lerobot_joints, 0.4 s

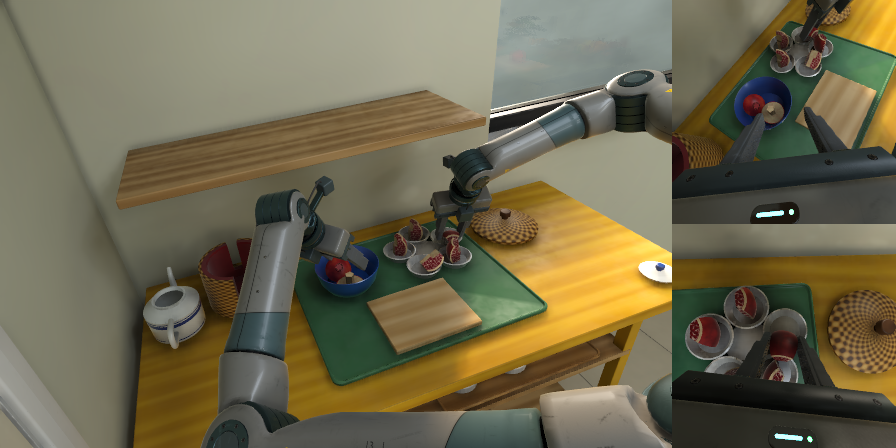R joints 94 27 -110 94 -115 75 -78, 729 -179 53, 39 -20 -90, -46 -89 0, 47. L joints 61 41 -46 97 83 -78 159, 699 165 159, 26 -57 -78, -91 -41 0, 70. Torso joints 682. Base. Camera 85 535 697, 73 -43 -53, -55 -83 -10
{"right_j1.pos": 94.0, "right_j2.pos": 27.1, "right_j3.pos": -110.1, "right_j4.pos": 94.3, "right_j5.pos": -114.5, "right_j6.pos": 74.9, "right_j7.pos": -78.4, "right_grip.pos": 37, "left_j1.pos": 61.1, "left_j2.pos": 40.7, "left_j3.pos": -46.1, "left_j4.pos": 96.8, "left_j5.pos": 83.4, "left_j6.pos": -78.4, "left_j7.pos": 158.9, "left_grip.pos": 54, "t1.pos": 681.9, "forward.pos": 0.0, "left.pos": 0.0, "turn_left.pos": 0.0}

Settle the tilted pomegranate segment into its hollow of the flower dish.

{"right_j1.pos": 94.2, "right_j2.pos": 26.0, "right_j3.pos": -114.7, "right_j4.pos": 98.5, "right_j5.pos": -127.9, "right_j6.pos": 76.7, "right_j7.pos": -68.5, "right_grip.pos": 33, "left_j1.pos": 61.0, "left_j2.pos": 40.7, "left_j3.pos": -46.1, "left_j4.pos": 96.8, "left_j5.pos": 83.4, "left_j6.pos": -78.4, "left_j7.pos": 158.8, "left_grip.pos": 54, "t1.pos": 682.9, "forward.pos": 0.1, "left.pos": 0.2, "turn_left.pos": 0.0}
